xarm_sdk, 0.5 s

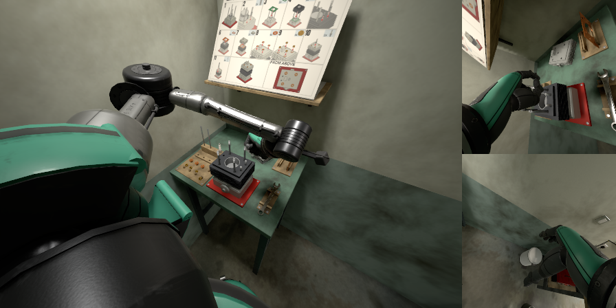R 378 -440 403, 0 0 -100, 100 0 0, 96, tips 15 -12 123, 21 106 124, 4 106 125, -13 107 122, -28 104 102. L 388 275 200, -17 38 -91, -79 -61 -11, 0, tips 33 -78 95, 29 -109 121, 5 -40 64, -10 -38 59, -22 -38 55. Base. Head 45 39. Camera 86 60 553, 51 54 -66, 70 -71 -4
right.set_servo_cartesian([377.7, -440.4, 402.8, -180.0, 0.0, 90.0])
right.set_gripper_position(850)
right.move_thumb(14.9, -12.0, 123.1)
right.move_index(21.1, 105.6, 124.2)
right.move_middle(3.9, 106.3, 125.3)
right.move_ring(-12.6, 106.7, 121.6)
right.move_little(-28.2, 104.4, 102.2)
left.set_servo_cartesian([387.7, 275.3, 200.2, -173.2, 24.0, -49.7])
left.set_gripper_position(0)
left.move_thumb(33.0, -78.3, 94.7)
left.move_index(29.1, -109.3, 121.0)
left.move_middle(5.4, -40.1, 63.7)
left.move_ring(-10.1, -37.5, 58.7)
left.move_little(-22.3, -37.7, 54.9)
base.move(0.0, 0.0, 0.0)
head.move(44.8, 39.4)

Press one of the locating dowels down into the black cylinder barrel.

right.set_servo_cartesian([377.6, -440.4, 403.3, -180.0, 0.0, 90.0])
left.set_servo_cartesian([381.2, 261.7, 208.0, -177.9, 15.6, -32.8])
left.move_thumb(33.0, -78.2, 94.7)
left.move_index(29.2, -109.4, 121.0)
left.move_middle(5.4, -39.7, 64.1)
left.move_ring(-10.2, -37.6, 59.1)
left.move_little(-22.1, -38.0, 54.5)
base.move(0.1, 0.0, 0.0)
head.move(44.8, 39.3)
